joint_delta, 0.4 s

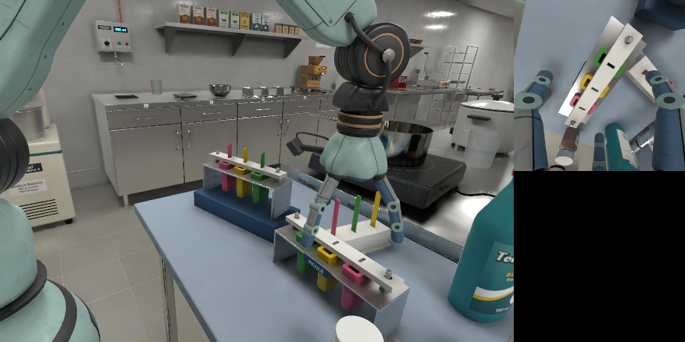R joints 47 22 103 8 50 -30, 323 -353 139, 2 0 -100, 93 -38 1, 142, tips 0 -81 147, 70 41 147, -70 40 147. Torso joints 272. Base. Camera -105 -438 380, 80 47 -36, 52 -85 4

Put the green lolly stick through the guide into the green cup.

R499492488497519515480t500513500i489494500m510494500
